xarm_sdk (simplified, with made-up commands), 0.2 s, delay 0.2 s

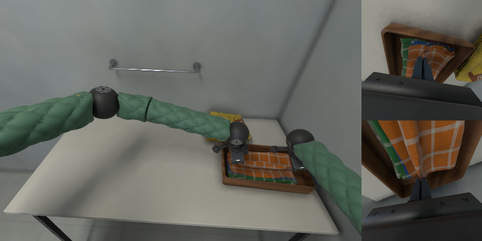R 944 -541 77, 27 -26 -93, 92 37 17, 3. L 848 -301 78, 23 -14 -96, 91 37 17, 3. Base. Camera 264 -315 745, 68 36 -64, 48 -88 2
right.set_servo_cartesian([943.6, -540.7, 76.6, 169.8, 19.7, 108.4])
right.set_gripper_position(21)
left.set_servo_cartesian([848.4, -301.4, 78.0, 170.3, 12.1, 110.1])
left.set_gripper_position(22)
base.move(0.0, 0.0, 0.0)

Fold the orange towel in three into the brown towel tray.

right.set_servo_cartesian([925.8, -547.5, 60.3, 171.4, 19.7, 109.0])
right.set_gripper_position(42)
left.set_servo_cartesian([830.8, -308.9, 61.3, 171.7, 11.9, 110.3])
left.set_gripper_position(45)
